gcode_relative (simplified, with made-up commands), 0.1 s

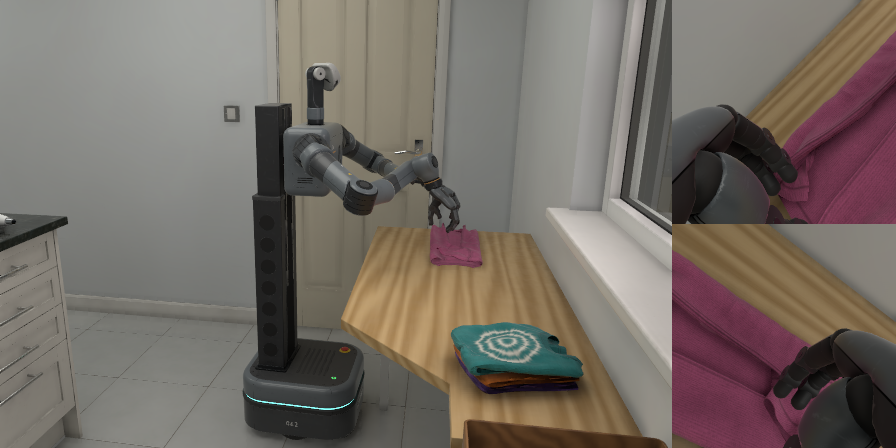R 522 -95 90, -24 2 -97, 97 -9 -24, 46, tips 17 17 123, 27 79 124, 6 81 124, -16 81 121. L 539 130 70, 14 -4 -99, -96 24 -14, 30, tips 17 -24 124, 26 -71 125, 6 -70 125, -15 -71 121. Base. Camera 552 -2085 614, -19 95 -26, 98 20 0

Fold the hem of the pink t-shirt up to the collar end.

T1 G91 G1 X4.3 Y5.9 Z1.6 A0.0 B-0.6 C3.4 S48.7
T1 M100 (thumb) -0.6 -4.4 0.7
T1 M100 (ring) 0.1 -0.9 0.0
T2 G91 G1 X-0.9 Y0.2 Z1.6 A-0.2 B-0.1 C-2.5 S30.9
T2 M100 (thumb) -0.1 1.1 0.0
T2 M100 (index) 0.1 -1.3 0.0
